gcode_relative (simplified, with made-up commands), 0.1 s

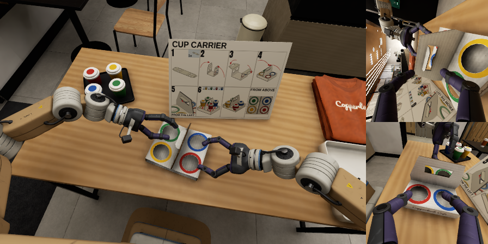R 403 -77 87, 5 87 -50, 99 0 11, 62, tips 0 -39 146, 0 39 146. L 446 50 119, 7 -92 -38, -22 35 -91, 53, tips 0 36 146, 0 -34 147. Base. Camera 179 -38 678, 49 8 -87, 22 -97 3

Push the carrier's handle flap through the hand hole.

T1 G91 G1 X3.2 Y-1.9 Z-3.0 A-2.4 B1.0 C-1.3 S49.9
T1 M100 (thumb) 0.0 -3.3 1.0
T1 M100 (index) 0.0 7.5 1.0
T2 G91 G1 X-1.1 Y-1.6 Z2.2 A2.2 B-2.6 C-1.1 S39.9
T2 M100 (thumb) 0.0 -5.7 -1.0
T2 M100 (index) 0.0 12.0 -2.0
